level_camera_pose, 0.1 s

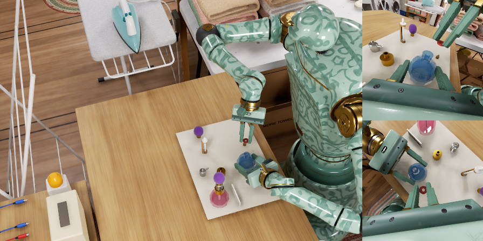R 144 1380 1119, -11 89 -43, -97 -1 24, 19. L 143 1441 1063, -48 38 80, 86 0 51, 65. Camera 1479, -5 75 66, 100 6 0
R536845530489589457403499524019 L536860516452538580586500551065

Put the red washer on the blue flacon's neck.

R536839519489589456403499524017 L536860516453538580586500551055
